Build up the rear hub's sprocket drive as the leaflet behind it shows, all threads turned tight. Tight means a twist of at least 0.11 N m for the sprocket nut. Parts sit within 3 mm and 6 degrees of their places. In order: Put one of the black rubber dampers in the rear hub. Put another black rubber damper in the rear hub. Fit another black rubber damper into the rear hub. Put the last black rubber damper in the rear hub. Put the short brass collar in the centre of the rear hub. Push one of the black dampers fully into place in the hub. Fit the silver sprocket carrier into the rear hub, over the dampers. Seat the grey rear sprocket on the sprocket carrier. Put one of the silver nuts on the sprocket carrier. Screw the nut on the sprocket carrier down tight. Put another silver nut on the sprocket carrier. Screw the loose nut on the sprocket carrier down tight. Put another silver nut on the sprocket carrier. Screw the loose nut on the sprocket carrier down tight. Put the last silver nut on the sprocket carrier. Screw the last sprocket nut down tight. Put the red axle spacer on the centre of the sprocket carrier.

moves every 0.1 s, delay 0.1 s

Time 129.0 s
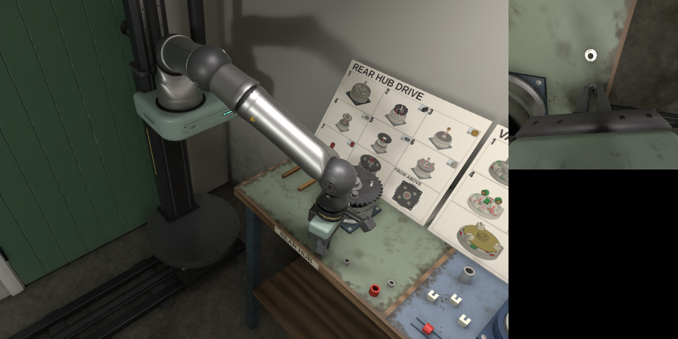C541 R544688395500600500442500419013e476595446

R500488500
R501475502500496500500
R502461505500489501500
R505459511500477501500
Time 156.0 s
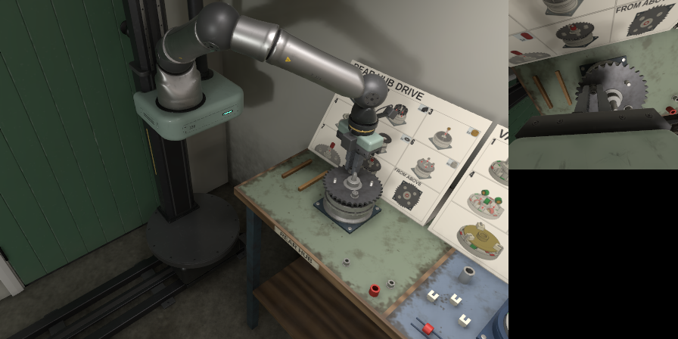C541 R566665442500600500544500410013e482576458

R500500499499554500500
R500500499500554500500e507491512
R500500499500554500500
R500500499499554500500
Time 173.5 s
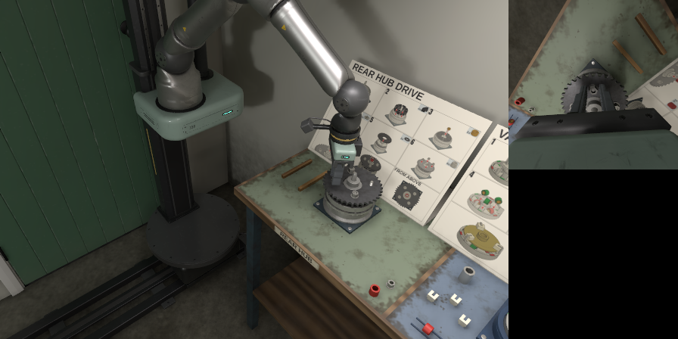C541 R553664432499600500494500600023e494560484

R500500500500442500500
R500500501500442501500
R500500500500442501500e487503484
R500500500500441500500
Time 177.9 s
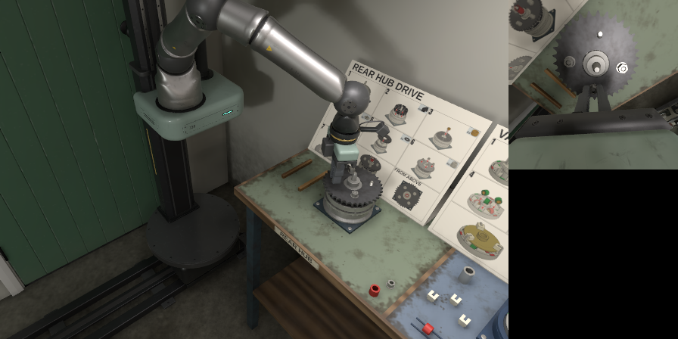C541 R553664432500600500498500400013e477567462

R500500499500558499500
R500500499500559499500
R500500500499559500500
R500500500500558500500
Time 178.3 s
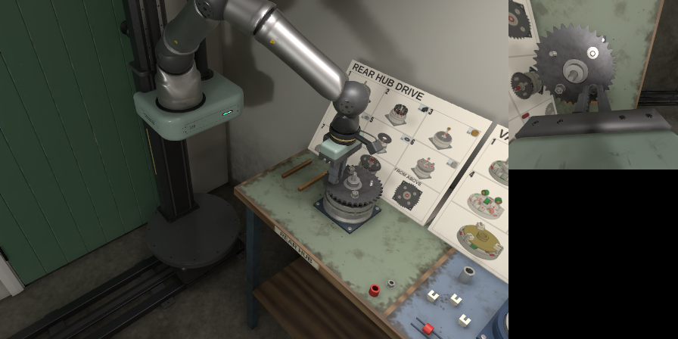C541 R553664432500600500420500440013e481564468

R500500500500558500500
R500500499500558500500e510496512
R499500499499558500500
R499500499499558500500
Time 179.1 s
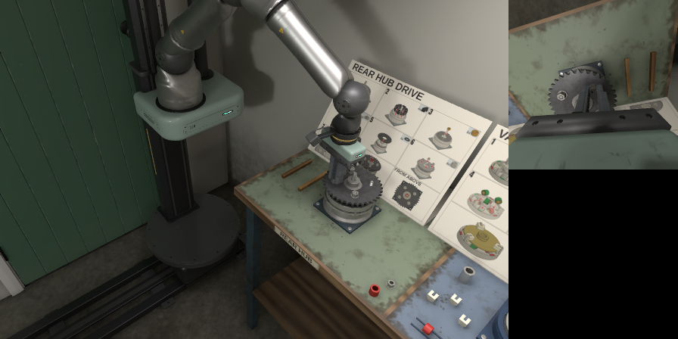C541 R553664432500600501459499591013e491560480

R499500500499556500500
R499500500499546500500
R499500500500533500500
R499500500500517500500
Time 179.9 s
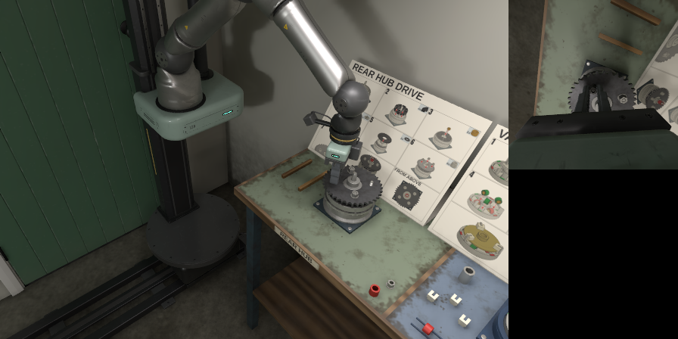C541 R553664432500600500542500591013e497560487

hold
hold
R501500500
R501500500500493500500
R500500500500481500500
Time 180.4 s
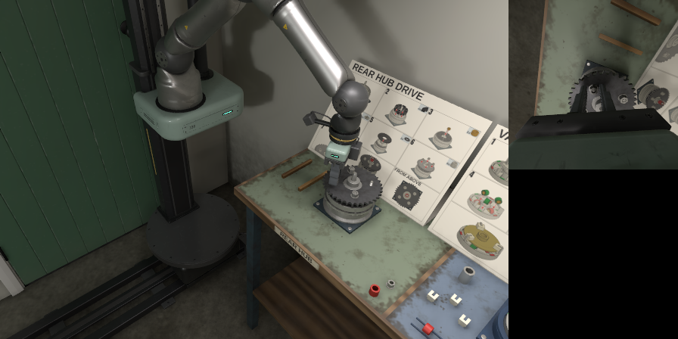C541 R553664432500600500542500591023e496560487

R500500500500466500500e491499490
R500500500500452500500
R500500500500444501500
R500500501500442501500
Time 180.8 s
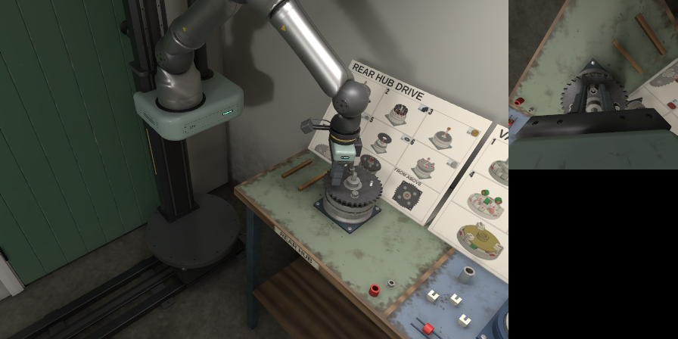C541 R553664432500600500494500600023e493560483

R500500500500442500500
R500500499500442500500e486502485
R500500500500442500500
R500500500500442500500
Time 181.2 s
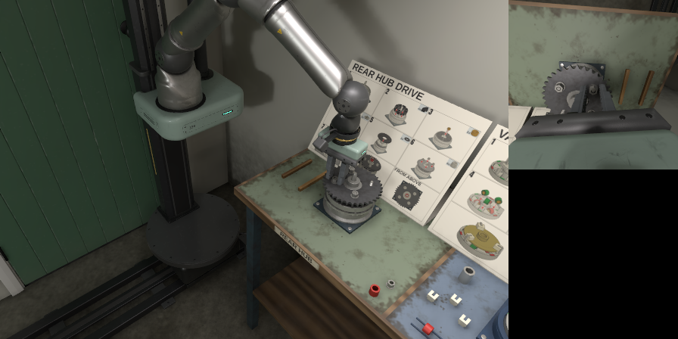C541 R553664432500600500419500558023e488560477

R500500501500442500500
R500501500500442501500
R500500500500441501500e489507484
R500500500500442500500
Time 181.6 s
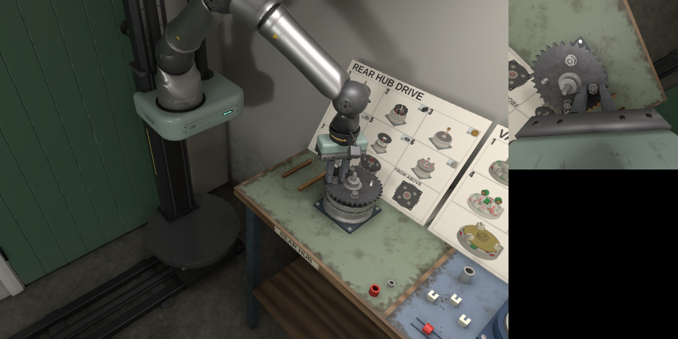C541 R553664432500600500404500473023e484562471

R500500500500442500500
R501501501500441501500
R500501500500442501500
R500500500500442500500e488510485
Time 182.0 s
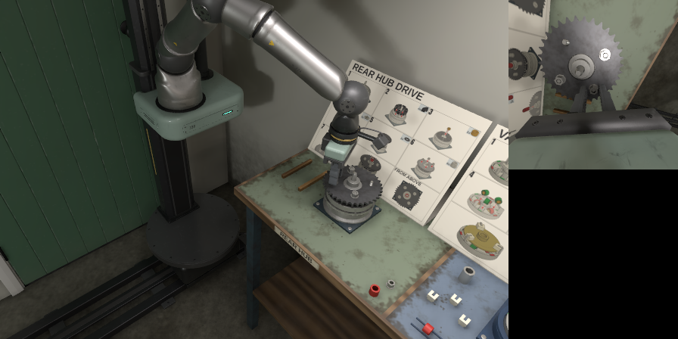C541 R553664432500600500462500408023e479565465

R500500500500442500500
R500500500500442501500
R500500501500442501500
R500500500500442500500
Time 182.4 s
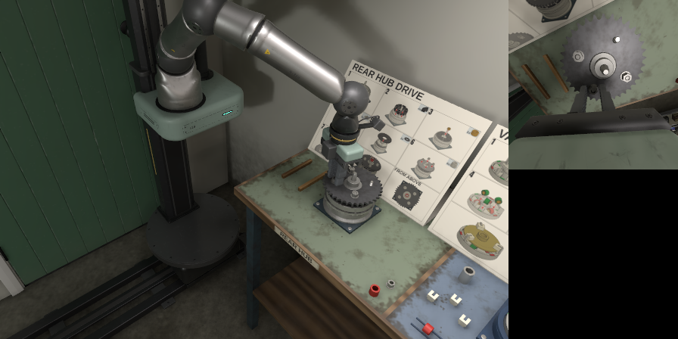C541 R553664432500600500548500412023e474569459

R500501500500442500500e490514485
R500500500500441500500
R500500500500441501500
R500500501500442501500
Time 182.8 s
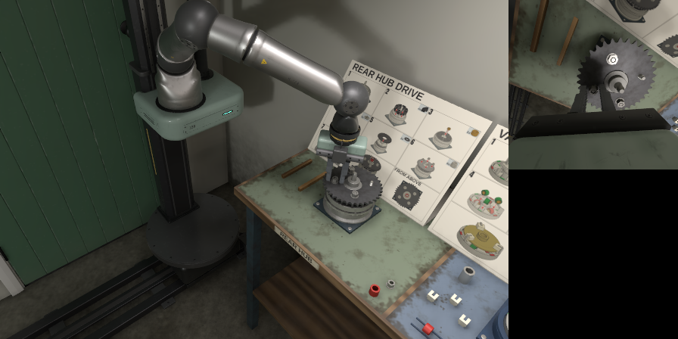C541 R553664432500600500599500483023e470575453

R500501500500442500500e493514489
R500500500500442500500
R500500500500448500500
R501500500500460500500e496511493
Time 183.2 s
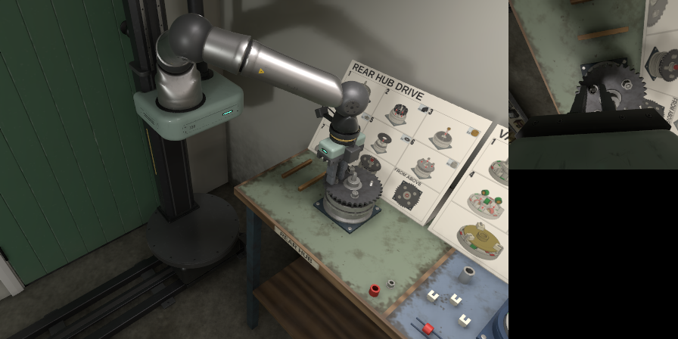C541 R553664432500600499575500566023e467580449

R500501500500475500484
hold
R500500501500498500500
hold
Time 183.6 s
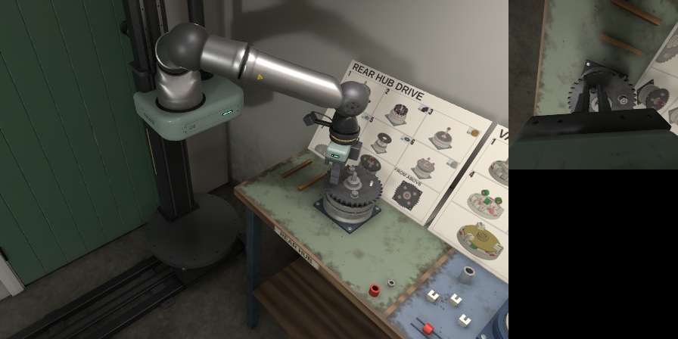C541 R553664432500600499542500591013e466584447

R500500500500507500500
R500500500500519500500
R500500500500533500500
R500500500500547500500e504491506
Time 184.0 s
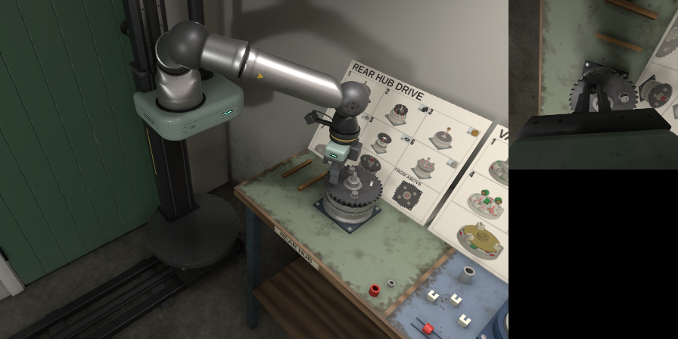C541 R553664432500600500554500584013e467583447

R500500500500556500500
R500500500500559500500
R500500500500559499500
R500500500500558499500e506487510
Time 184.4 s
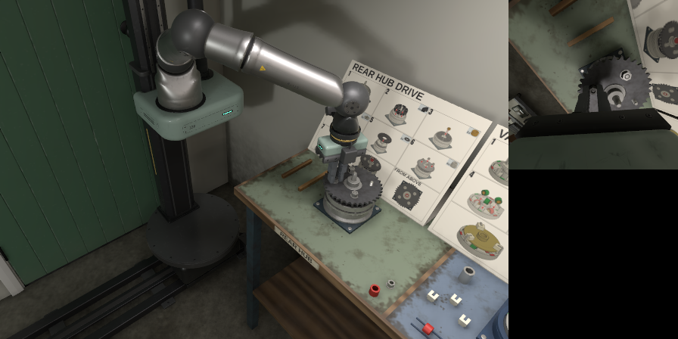C541 R553665432499600500598501520013e469577451

R500499500500558500500
R500499500500559500500
R500499500500559500500
R500499500500558500500e508490512
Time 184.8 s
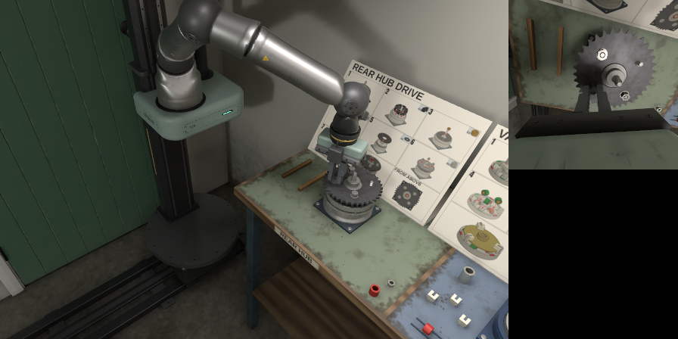C541 R553665432500600500577500436013e473571456

R500499500499558500500
R500499500499558499500
R500499500500558499500
R500499500500558500500e509493512
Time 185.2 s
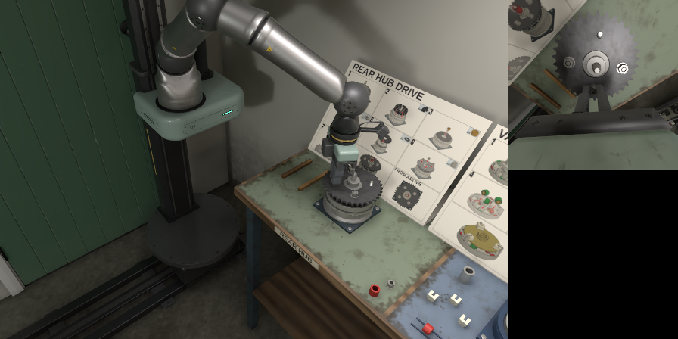C541 R553665432500600500509500400013e477567462

R500499500500559500500
R500499500500559500500
R500499500500558500500
R500499500500558499500
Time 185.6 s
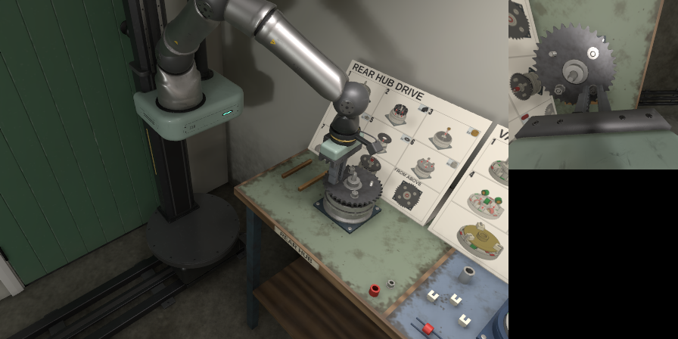C541 R553665432500600500420500440013e482563468

R500499500500558499500e509494512
R500499499500558500500
R500499499500559500500
R500499500499559499500
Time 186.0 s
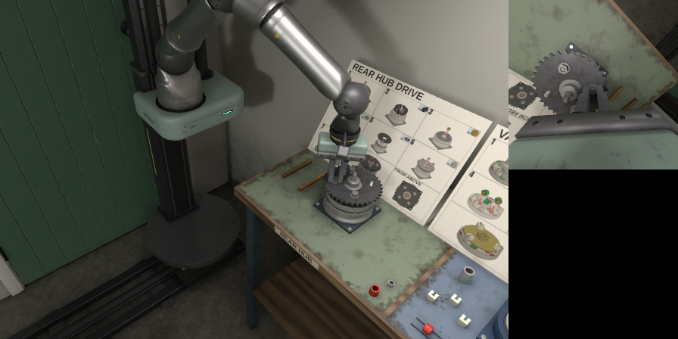C541 R553665432500600500403499524013e487561474

R500499500499558499500
R500499500500558500500e509499511
R500499499500558500500
R499499500500558499500
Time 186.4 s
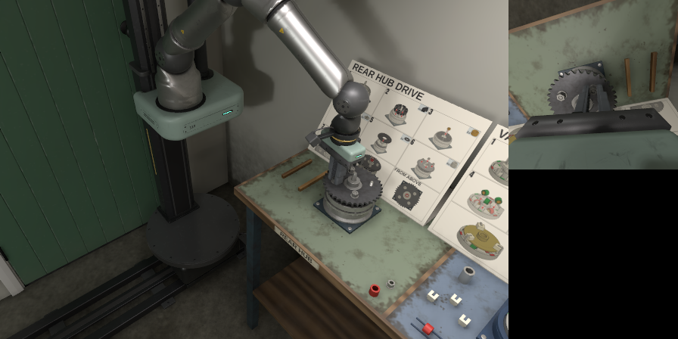C541 R553665432499600500459500591013e492560480

R500499500499552499500
R500499500500540500500
R500499500500525500500
hold
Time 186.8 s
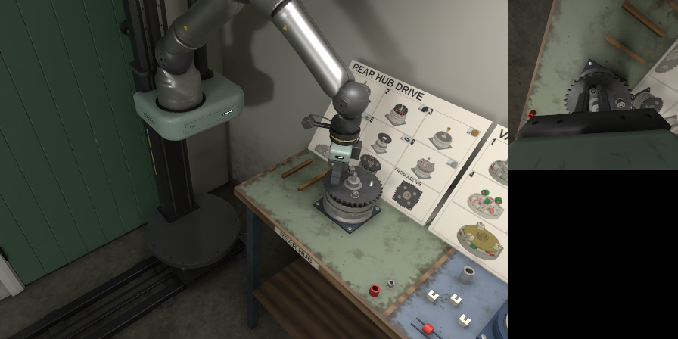C541 R553665432500600500534500594013e496560486

R500499500500502500500
hold
hold
R499499500500500500510
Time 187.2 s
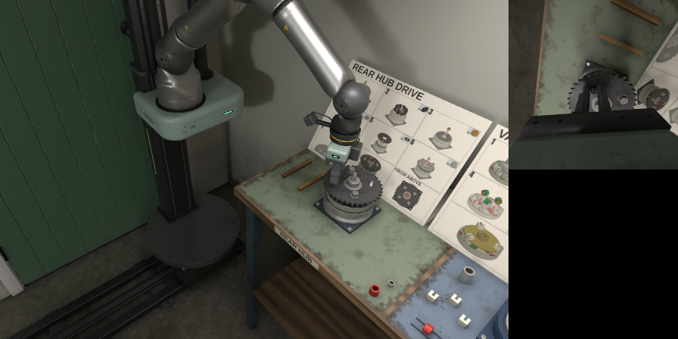C541 R553665432500600500542500591013e497560486

hold
hold
hold
R501501500500495500500
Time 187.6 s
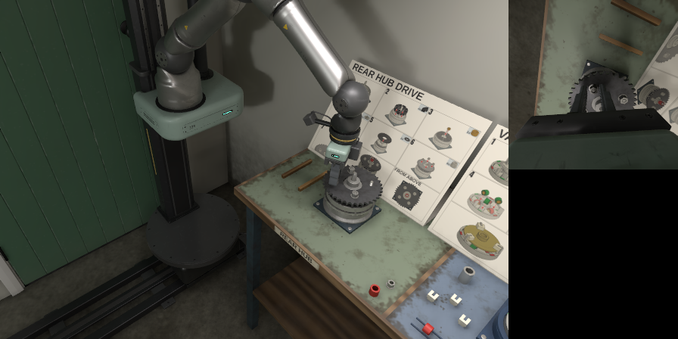C541 R553664432500600500542500591023e496560486

R500500500500484500500
R500500500500470500500
R500500500500455500500e489499488
R500501500500445500500
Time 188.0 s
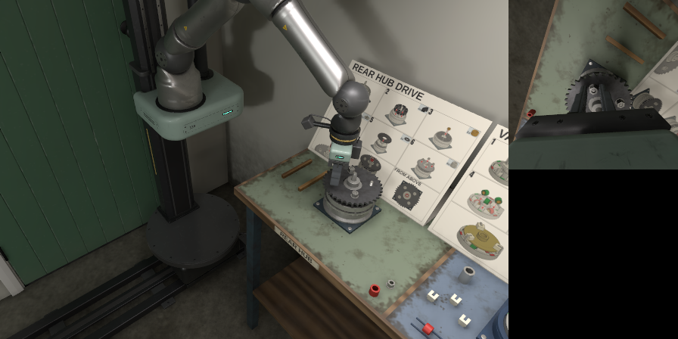C541 R553665432500600500518500598023e495560485

R500500500500442500500
R500500500500442500500
R500500500500442501500
R500500500500442501500e488504485
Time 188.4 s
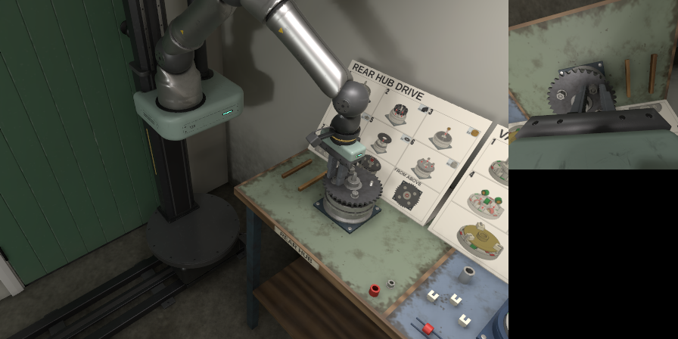C541 R553665432500600500437500578023e490560479

R500500500500442500500
R499500499500442500500
R500500501500441500500
R501501501500441501500
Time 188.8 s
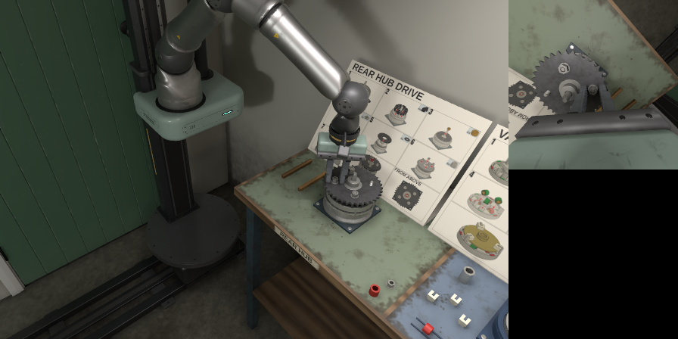C541 R553665432500600500401500511023e485561473

R500501500500442501500e489508484
R500500500500442500500
R500500500500442500500
R500500501500442501500
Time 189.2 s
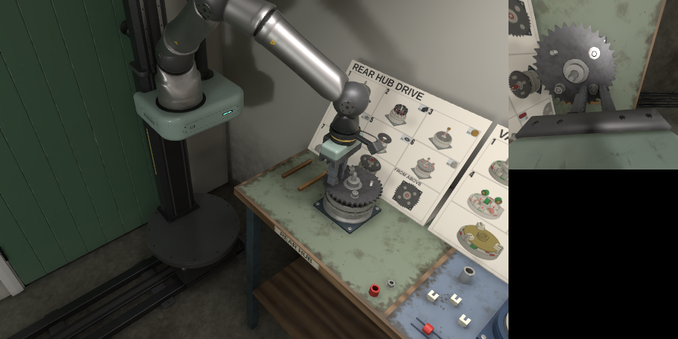C541 R553665432500600500438500421023e480564466

R500500500500442501500
R500500500500442500500e489511485
R500500500500442500500
R500501500500441501500
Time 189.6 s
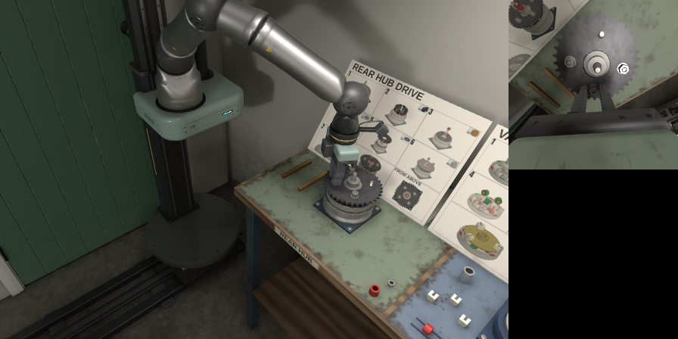C541 R553665432500600500523500403023e475568460

R500500500500441501500
R500500500500442500500e490513486
R500500500500442500500
R500501500500442500500
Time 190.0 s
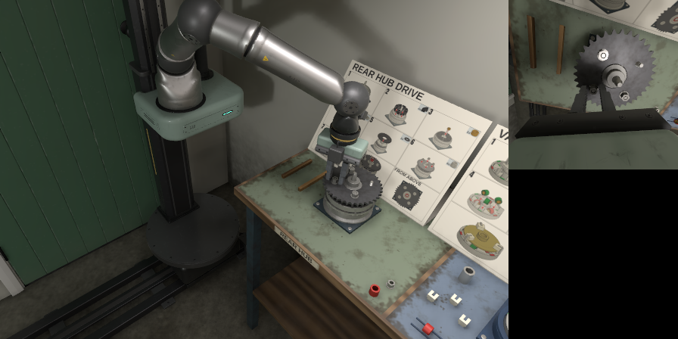C541 R553665432500600500590500457023e471573455

R501500501500442500500
R500500500500441501500e493515489
R500500500500441501500
R500501500500446500500
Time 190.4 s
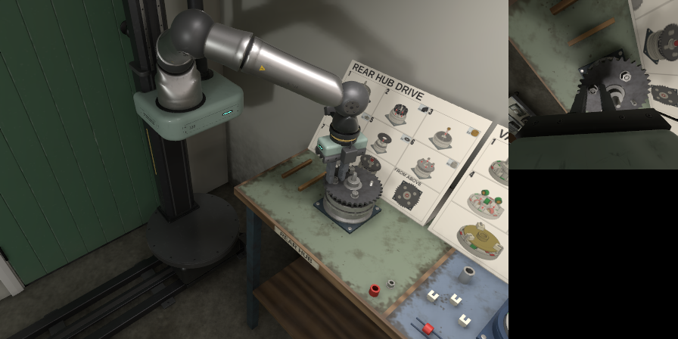C541 R553664432500600500590500544023e468579450

R500500500500458500500
R500500500500472500484
R500500500500487500500
hold
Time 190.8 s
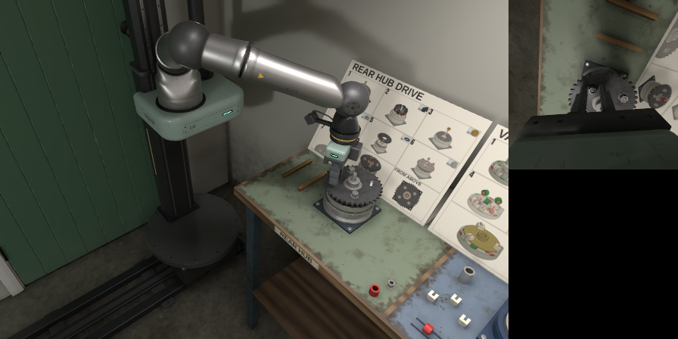C541 R553665432500600500545500590013e467583447

hold
R500500500500504500500e499503498
R500500500500515500500
R500500500500529500500
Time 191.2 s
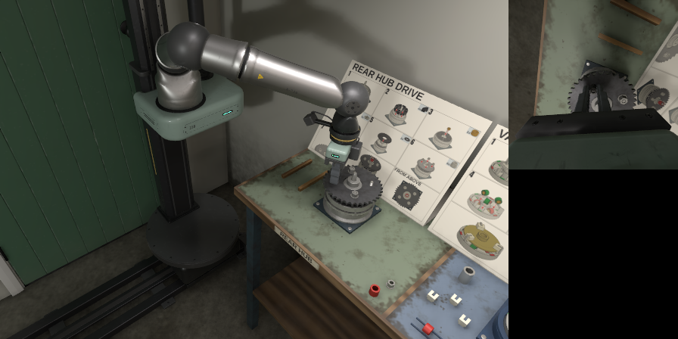C541 R553665432500600499544501590013e466584447

R500500500500542500500
R500501500500551500500
R500500500500554500500e505489508
R500500500500555499500
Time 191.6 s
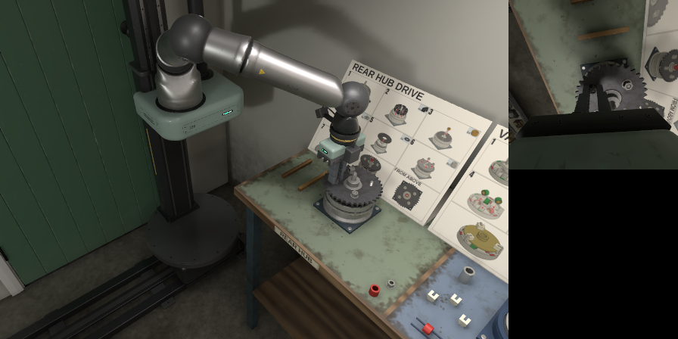C541 R553665432500600500587500549013e468579450

R500500500500555499500
R500500500500555500500
R500500500500555500500
R500500500500555500500e507490510
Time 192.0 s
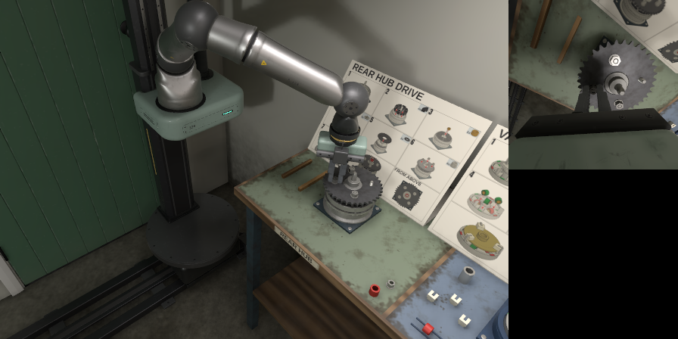C541 R553665432500600500595500467013e471574454

R500500500500555500500
R500500500500555500500
R500500500499555500500
R500500499499555500500
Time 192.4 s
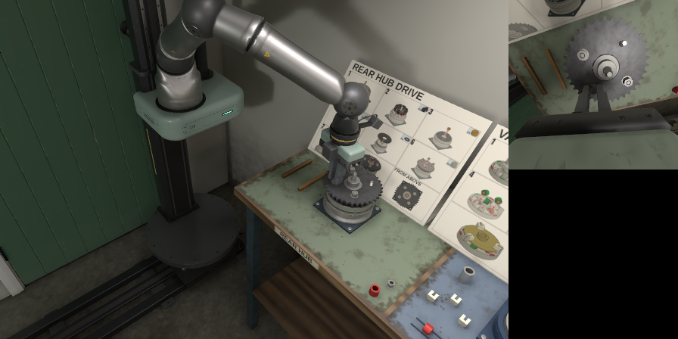C541 R553665432500600500548500412013e475569459

R500500499500555500500e508492511
R500500499500554500500
R500500499499554500500
R500500500499555500500
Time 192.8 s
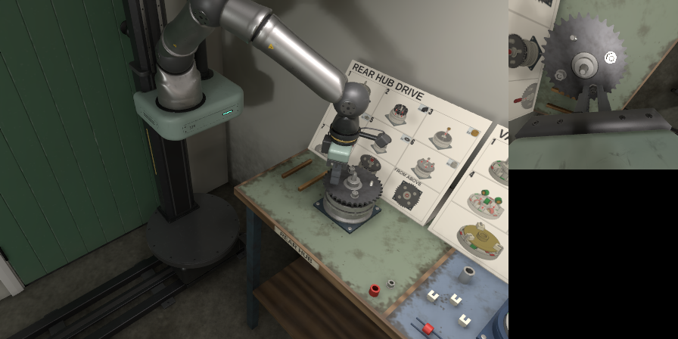C541 R553665432500600500457500410013e479565465

R500500500500555499500e508494512
R500500500500555499500
R500500500500555500500
R500500500500554500500
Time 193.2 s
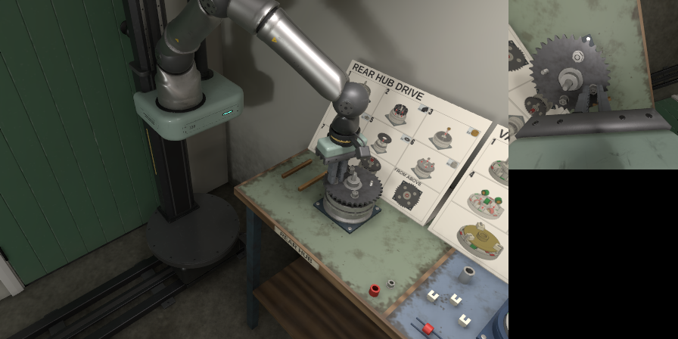C541 R553665432500600500404500473013e483563471

R500500500499554500500
R500500500499555499500e508496511
R500500499500555499500
R500500499500555500500
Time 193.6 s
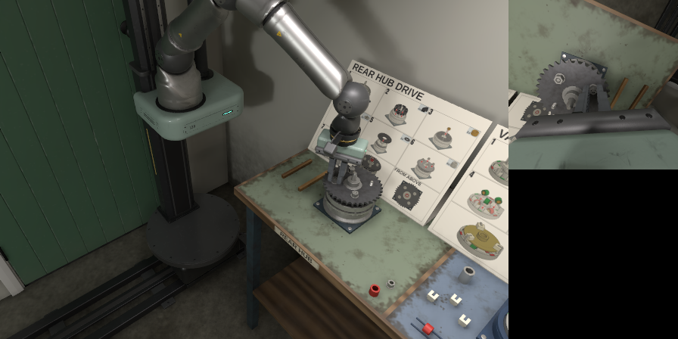C541 R553665432499600500410500544013e488561476

R500499499499555500500
R500500500499550500500
R500500500500539499500
R500500500500526500500
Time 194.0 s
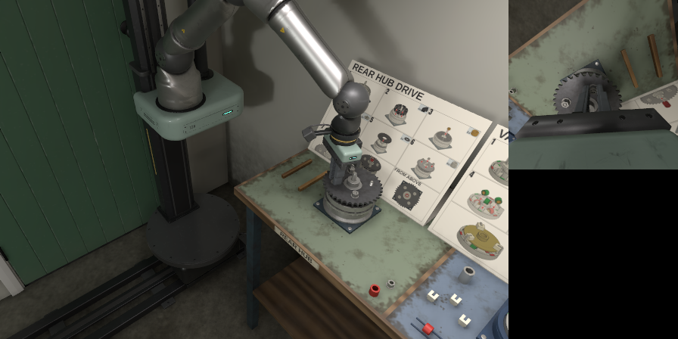C541 R553665432500600500481500598013e493560482

R500499500500513500500
hold
hold
R500500500500508500500
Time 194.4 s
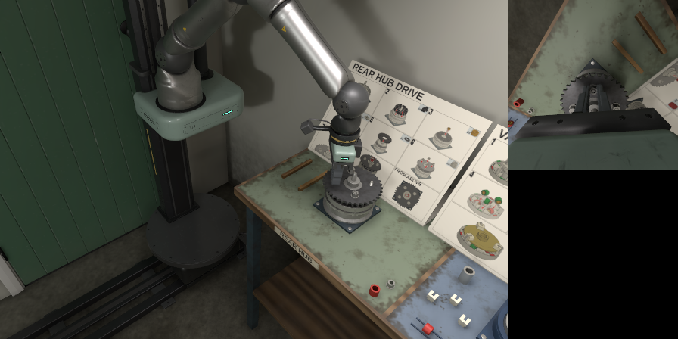C541 R553665432500600500506500600013e494560484

R500500500500518500500
R500500500500528500500
R499500500500534500500
R499500499499530500500e511501513
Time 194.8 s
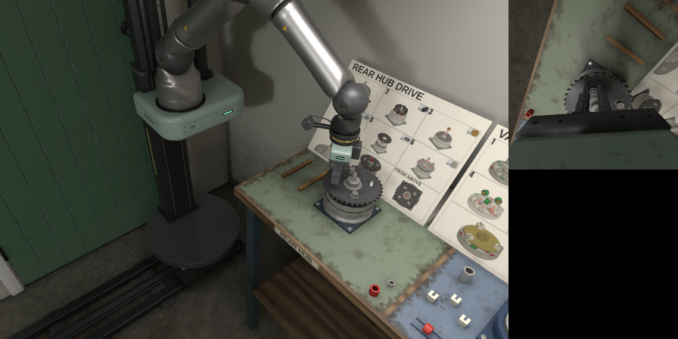C541 R553665432500600500531500595013e496560485

R499499499499523500500e514502516
R500499499500513500500
R499499499500505500500
hold
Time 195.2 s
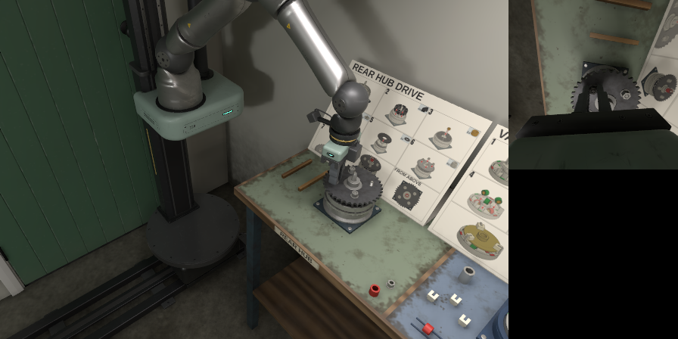C541 R553665433500600500560500580014e500561490

hold
R499499499500501500510
hold
hold
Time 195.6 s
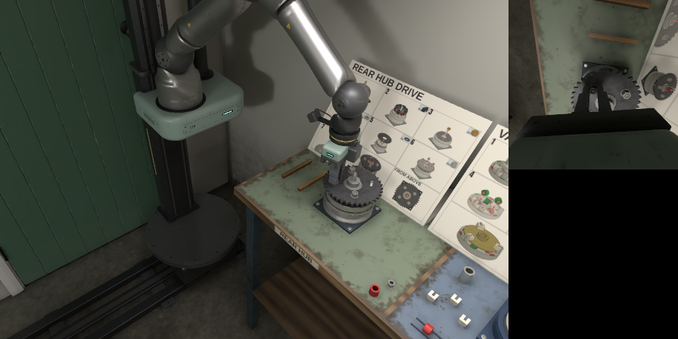C541 R553665432500600500561500579024e500561490

hold
R500497500
R500489500e503498509
R502480497500495501500e503498509
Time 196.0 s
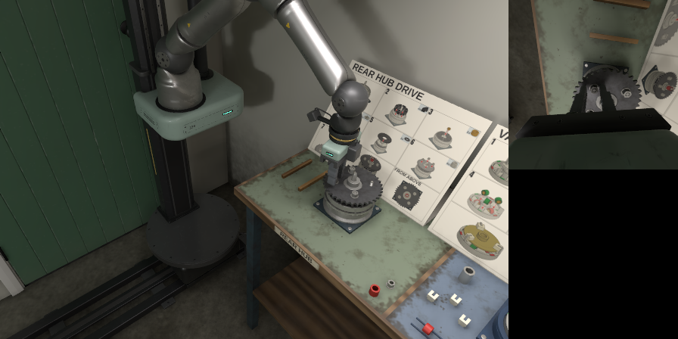C541 R553664432500600500562500578024e500560490

R504473492501486503500
R505480481502474506500
R509496472503460508500
R512510466503451510500
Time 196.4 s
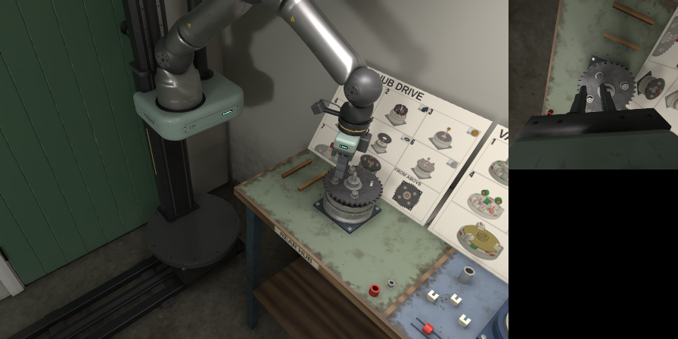C541 R555655426494600501536501593024e501562490

R512515462501448512500
R512515461498447512500
R513515460496447510500
R515514458494447509500
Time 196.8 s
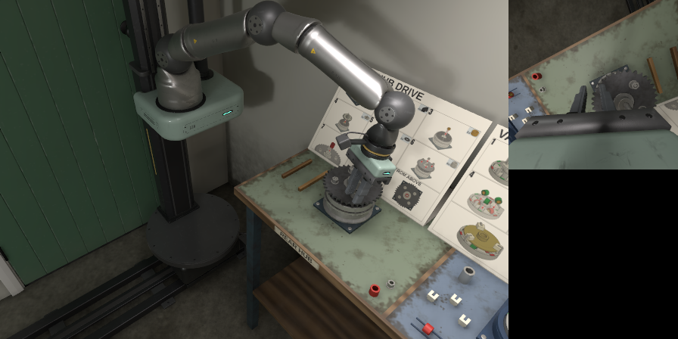C541 R560661410479597490458500591024e508582478

R516515457491447508500
R518514458490446506500
R520513459489446504500
R521514459488447502500
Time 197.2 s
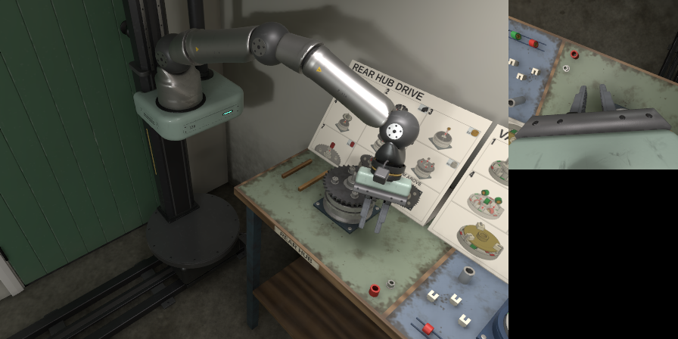C541 R568667391488592463405500531024e511592473

R522514461488447499500
R521515466489450497500
R518518472491457496500
R514519481494470496500
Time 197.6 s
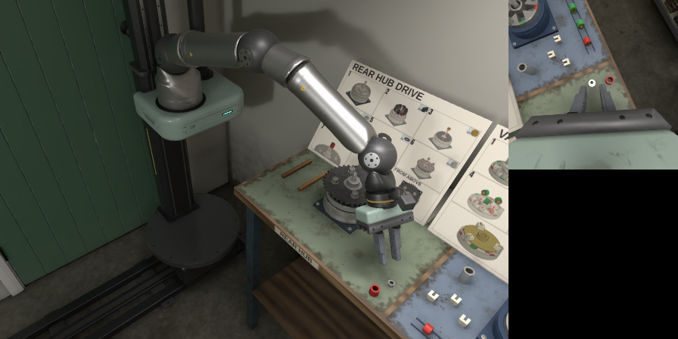C541 R576674375523585452410499456024e504594465

R507517490497485497500
R503512498
R501506501
R500501500
